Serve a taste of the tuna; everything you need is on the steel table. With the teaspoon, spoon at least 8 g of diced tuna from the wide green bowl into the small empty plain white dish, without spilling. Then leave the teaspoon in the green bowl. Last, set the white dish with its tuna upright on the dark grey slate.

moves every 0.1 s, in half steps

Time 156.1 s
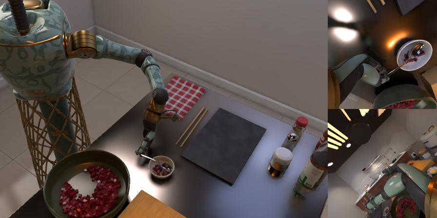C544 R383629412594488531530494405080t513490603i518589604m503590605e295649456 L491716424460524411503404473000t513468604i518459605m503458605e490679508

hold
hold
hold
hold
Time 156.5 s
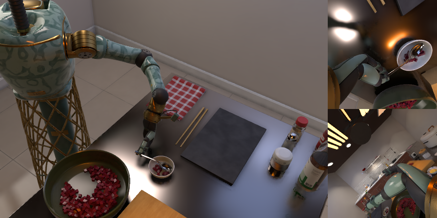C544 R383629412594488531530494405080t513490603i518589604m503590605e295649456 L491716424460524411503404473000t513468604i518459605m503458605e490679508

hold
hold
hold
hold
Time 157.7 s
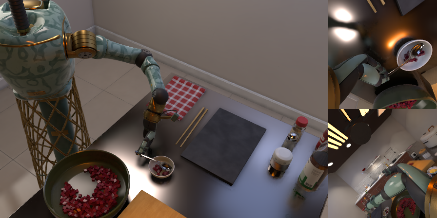C544 R383629412594488531530494405080t513490603i518589604m503590605e295649456 L491716424460524411503404473000t513468604i518459605m503458605e490679508

hold
hold
hold
hold
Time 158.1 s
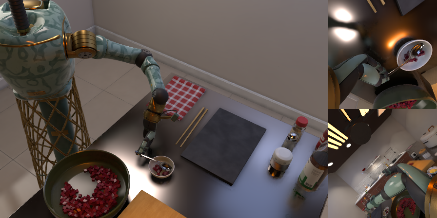C544 R383629412594488531530494405080t513490603i518589604m503590605e295649456 L491716424460524411503404473000t513468604i518459605m503458605e490679508

hold
hold
hold
hold
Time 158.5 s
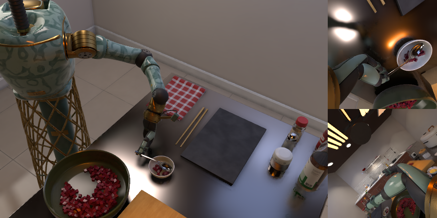C544 R383629412594488531530494405080t513490603i518589604m503590605e295649456 L491716424460524411503404473000t513468604i518459605m503458605e490679508

hold
hold
hold
hold
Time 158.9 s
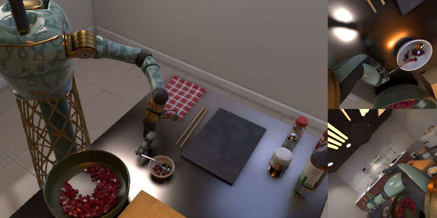C544 R383629412594488531530494405080t513490603i518589604m503590605e295649456 L491716424460524411503404473000t513468604i518459605m503458605e490679508

hold
hold
hold
hold
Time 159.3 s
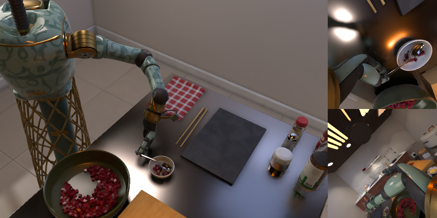C544 R383629412594488531530494405080t513490603i518589604m503590605e295649456 L491716424460524411503404473000t513468604i518459605m503458605e490679508

hold
hold
hold
hold
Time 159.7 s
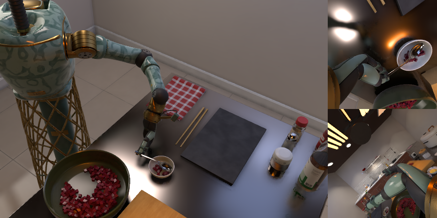C544 R383629412594488531530494405080t513490603i518589604m503590605e295649456 L491716424460524411503404473000t513468604i518459605m503458605e490679508

hold
L499496502
L499484502501502498500t503480491i499511494m501509495
L499470502504502498500t504476488i499514493m501510494
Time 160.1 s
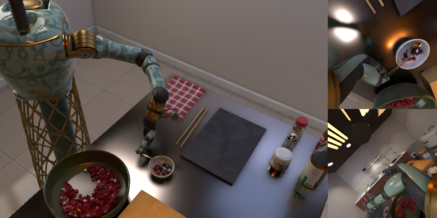C544 R384629412594488531530494405080t513490603i518589604m503590605e295649456 L491714423460525412503404472000t514468604i517459605m505459605e491679508

L495456503507502498500t504475488
L492446504508504499500t503476488
L486432501510508503500i500516492
L476422501511512509500e521446478
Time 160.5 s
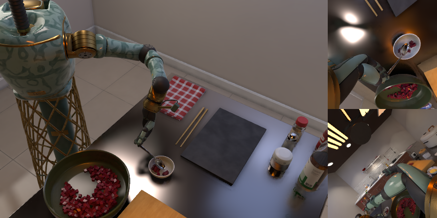C544 R384629412594488531530494405080t513490603i518589604m503590605e295649456 L489701424456531416503406465000t515466603i516457605m503461604e494672506

L460424498514514514500
L445432494519518518500t500478489i499518491m501506497
L434448489520522522500
L425466484522522524500
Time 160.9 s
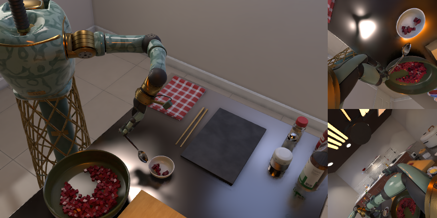C544 R384629412594488531530494405080t513490603i518589604m503590605e295648456 L477688422440535428510414451000t515466603i517457605m502461604e498657498

L424474481522522524500e495418431
L426478480521524525500
L424480476521524525500
L425480474522522524500
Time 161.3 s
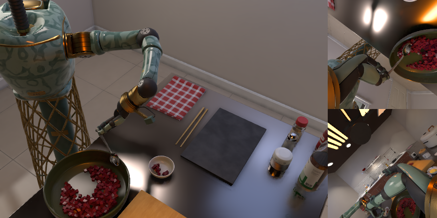C544 R384629412594488531530494405080t513490603i518589604m503590605e295649457 L462684417425534444514424436000t515466603i517457605m502461604e495642482

L428484471522522524500t499478489m502507496e471494410
L431486471521522525500e468514411
L439488473518518523500e467522421
L453492479514514517500e470526436
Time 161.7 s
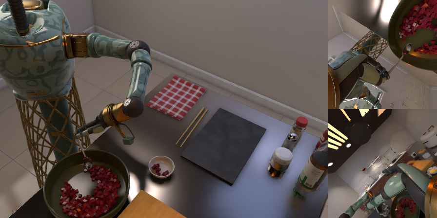C544 R383630412594488531530494405080t513490603i518589604m503590605e295649457 L445680410411526464514440422000t515466603i517457605m504461605e488642464

L471496488509510511500e478524458
L484498497505506507500
hold
Lt498478489m500506496
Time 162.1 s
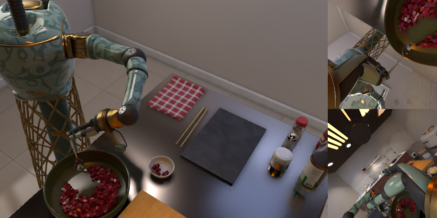C544 R383630412594488531530494405080t513490603i518589604m503590605e295649457 L442680409408524468513443419000t515466603i517457605m504461605e486645459

hold
L500500503
Lt498478489m502508495
hold
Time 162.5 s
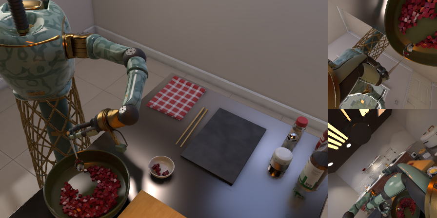C544 R383630412594488531530494405080t513490603i518589604m503590605e295649457 L442680409408524468514443419000t514466603i517457605m502460605e486645459

hold
hold
L502500504
hold
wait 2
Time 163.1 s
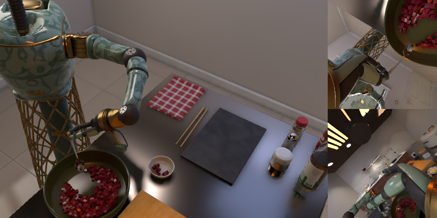C544 R383630412594488531530494405080t513490603i518589604m503590605e295649457 L443680409408524468514443419000t514466603i517457605m502460605e486645459

L499516502491500498500t497478489i498519490
L500534500485500496500e507526504
L503542500483502496500e507532504
L503544500484502497500e504530501
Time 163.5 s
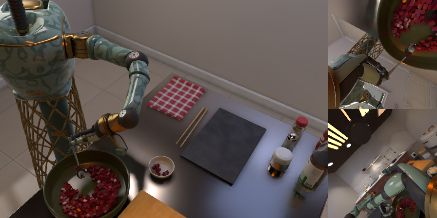C544 R383630412594488531530494405080t513490603i518589604m503590605e295649457 L443687408409522466511435425000t514466603i518457605m502460605e487649460

L502542501490500497500e503530500
L499536504494500498500e501528498
L498532506
L499530504497500497500
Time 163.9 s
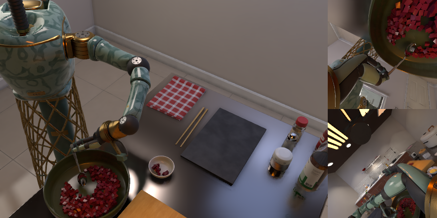C544 R383630412594488531530494405080t513490603i518589604m503590605e295649457 L443695408409522466511432428000t514466603i518457605m502460605e488655461

L502524501495500496500
L503518497494500495500
L502512494491500495500
L504510493490500494500
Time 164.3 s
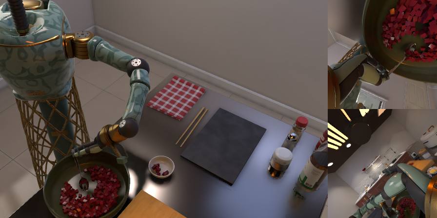C544 R383630412594488531530494405080t513490603i518589604m503590605e295649457 L444699407409523465508427432000t514466603i518457605m502460605e488656460

L508508491491500495500
L508506491493500496500
L507504488494500495500
L507504488494500495500t497478489m502510494
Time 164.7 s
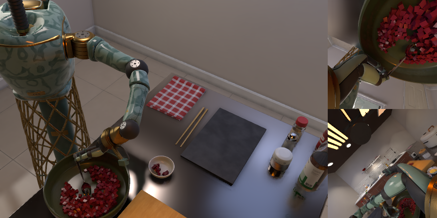C544 R383630412594488531530494405080t513490603i518589604m503590605e295649457 L445700404410525464505424436000t513467603i518458605m502460605e487656459

L507504488494502495500
L509504486494502495500m502509495
L507502485494500495500m500506497
L507504488493500496500
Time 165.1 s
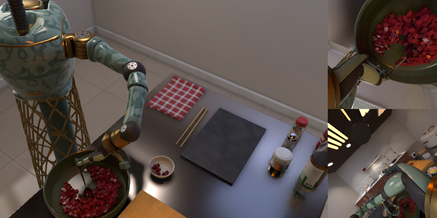C544 R383630412594488531530494405080t513490603i518589604m503590605e295649457 L447701400411526463502421439000t513467603i518458605m504459605e485656457

L507504488493502496500m501508496
L508504491492502494500
L506506492489502491500m499506496
L504508495486502488500m497504498
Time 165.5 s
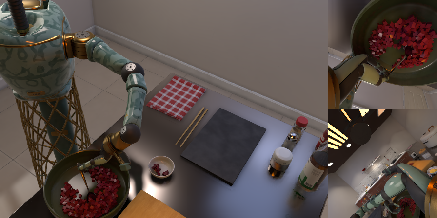C544 R383630412594488531530494405080t513490603i518589604m503590605e295649457 L449703397411528463496417445000t513467603i518458605m505459606e484657455

L503508497483504486500
L501508498479504485500m500508495
L499508504477502484500t499479490m501512493
L498506509474502484500
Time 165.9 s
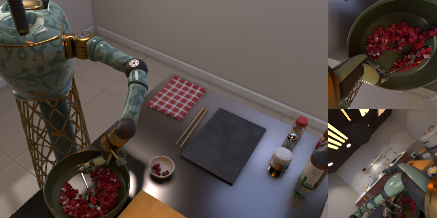C544 R383630412594488531530494405080t513490603i518589604m503590605e295649457 L449705397414532461486411457000t510466603i518459605m504456607e487655458

L498502509473502485500
L497502510473502485500t502478490i498515492
L497502510472500484500
L498500509470500486500
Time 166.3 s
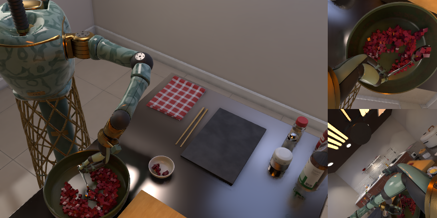C544 R383629412594488531531494405080t513490603i518589604m503590605e295649457 L449705398418533454474406479000t510467603i518459605m504457606e491653465

L497494510469500487500
L494490513469500487500e511490525
L493484515469500490500e511490527
L493482515471500491500e509494526
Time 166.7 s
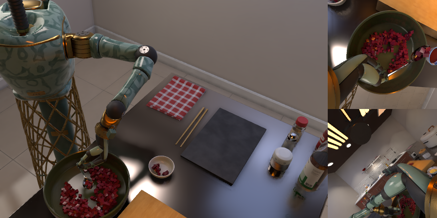C544 R383630412594488531531494405080t513490603i518589604m503590605e295649457 L448703400420528447466406501000t510467603i518459605m504457606e494652472

L494482513472500493500t503478489
L494484510475500492500
L494488508481500495500
L496494505488500498500
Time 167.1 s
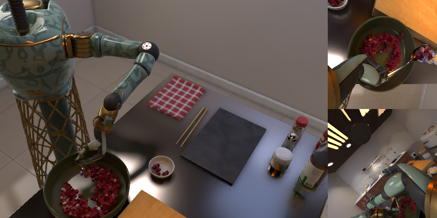C544 R383629412594488531530494405080t513490603i518589604m503590605e295649457 L447700401422523442462409515000t511467603i518459605m504457606e496651477

L497498503496500499500
hold
hold
Lt504478489m500513492
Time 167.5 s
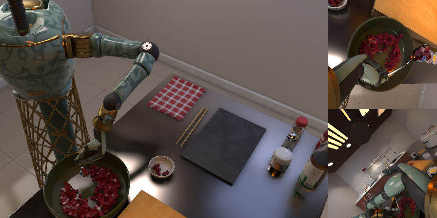C544 R383630412594488531530494405080t513490603i518589604m503590605e295649457 L447699401422523442461409517000t511467603i518459605m504457606e496652478

hold
hold
Lm499511493
hold
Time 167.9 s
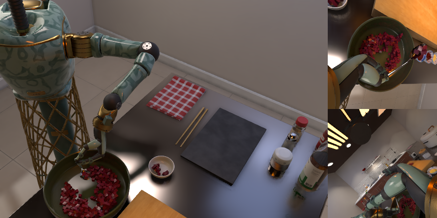C544 R383629412594488531530494405080t513490603i518589604m503590605e295649457 L447699401422523442461409517000t512467603i518459605m505458606e496652478

hold
Lt503477489m498510494
hold
hold
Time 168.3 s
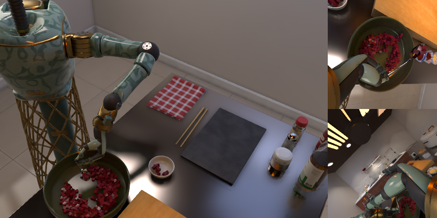C544 R383629412594488531530494405080t513490603i518589604m503590605e295649457 L447699401422523442461409517000t513468603i518459605m506458605e496652478

hold
hold
hold
L508496509505498504500t504476489
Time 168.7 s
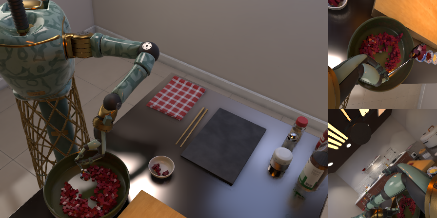C544 R383630412594488531530494405080t513490603i518589604m503590605e295649457 L447699402422523442462409516000t513468603i518459605m506458605e496652478

L514492517514498509500
L522488526521496515500
L530484533526496522500
L537484534526496522500
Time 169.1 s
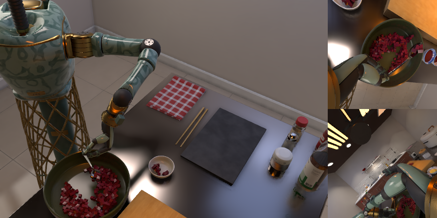C544 R383629412594488531531494405080t513490603i518589604m503590605e295649457 L453697407421522443473404500000t514468604i518459605m506459605e497652483

L541486535521494518500
L547492534515494513500
L550496534509492508500
L551500535507492504500
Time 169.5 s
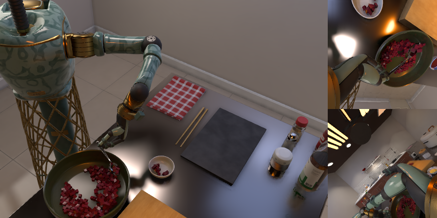C544 R383629412594488531531494405080t513490603i518589604m503590605e295649457 L464695414422521441482402488000t514468604i518459605m506459605e498654492

L551502535506492502500
L553504534504492501500
L551506532504492501500
L548508530504492501500
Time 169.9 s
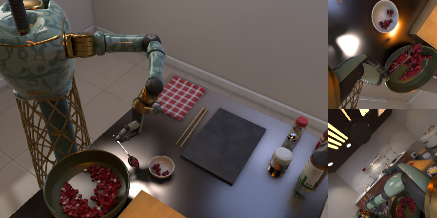C544 R384629412594488531530494405080t513490603i518589604m503590605e295649457 L476696421425522438485403483000t514468604i518459605m506459605e497657500

L545510527504492501500
L542512525506494499500t504476488i498515492m498510494
L538514524507496501500
L536516522507496501500
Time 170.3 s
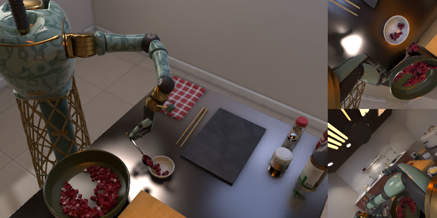C544 R384629412594488531530494405080t513490603i518589604m503590605e295649456 L485699426427524436487403478000t515467604i518458605m504460605e497659503

L535518521508496499500
L532520521508496499500m500508495
L530518520506494499500
L529516519506496499500
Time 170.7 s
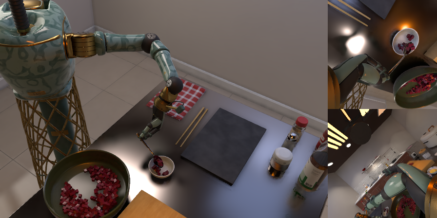C544 R384629412594488531530494405080t513490603i518589604m503590605e295649456 L493704430430528434488405473000t516467604i518458605m506461604e497659503

L526514516506496499500
L518510513506498499500
L509506508
hold
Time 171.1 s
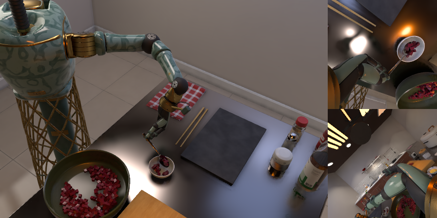C544 R384629412594488531530494405080t513490603i518589604m503590605e295649456 L497706432430530435488405470000t516467604i518458605m506461604e497659502

L499500502
hold
hold
hold
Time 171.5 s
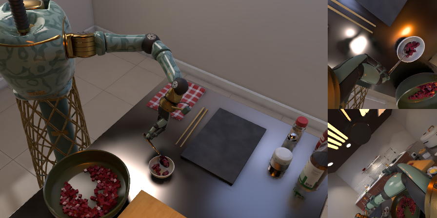C544 R384629412594488531530494405080t513490603i518589604m503590605e295649457 L497706432430530435488405470000t516467604i518458605m506461604e497659502

L496498502500498500500t500476488m498507496
hold
L497498503502502494500
L499498502506508487500
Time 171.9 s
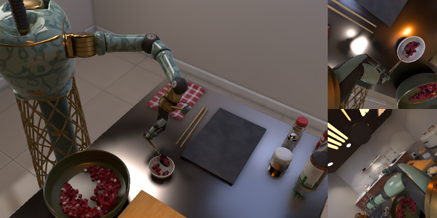C544 R384629412594488531530494405080t513490603i518589604m503590605e295649456 L497706433431533436485406468000t515467604i518458605m505461604e497659503

L499498502512516476500
L500496503519522461500
L500494503524528452500
L500494503525530448500
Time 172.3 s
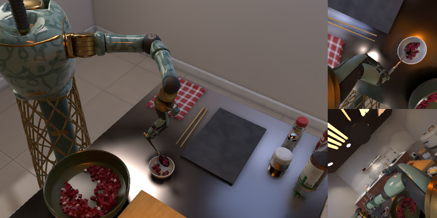C544 R384629412594488531530494405080t513490603i518589604m503590605e295649456 L497706433433557452458418461000t515467604i518458605m505461604e498657498

L502494501525532448500
L503494503526532446500
L502492501528530448500
L501488498534528450500
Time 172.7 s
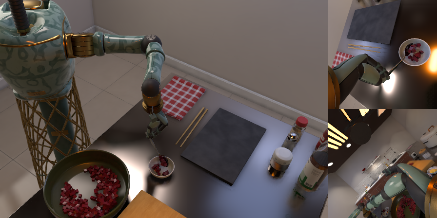C544 R384629412594488531530494405080t513490603i518589604m503590605e295649457 L499706434455587481422451462000t515467604i518458605m505461604e498653490

L501486496537526453500
L499488494540524452500
L498488493540524452500
L498488493540524452500e466472419
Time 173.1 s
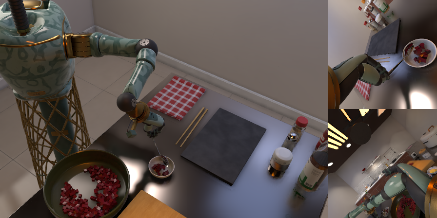C544 R384630412594488531530494405080t513490603i518589604m503590605e295649457 L501703433493598519404499473000t515467604i518458605m505460604e494647474

L497490495538524454500e454466418
L495490493538524454500e443468416
L497490495535522459500e439476423
L497492495528518466500e442484436
